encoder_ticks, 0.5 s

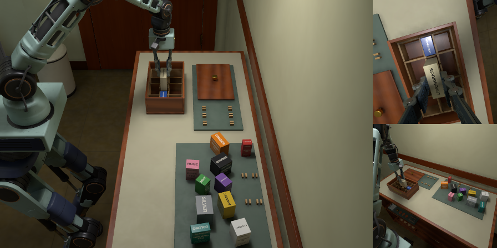R joints -20 42 26 92 -22 52 -36, 457 332 152, 0 -1 -100, -100 1 0, 25. Torso joints 370. Base. Camera 528 -906 1077, 1 71 -71, 100 -1 1
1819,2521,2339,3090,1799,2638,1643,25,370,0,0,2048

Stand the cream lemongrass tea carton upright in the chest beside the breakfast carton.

1811,2545,2328,3095,1788,2610,1651,13,370,0,0,2048
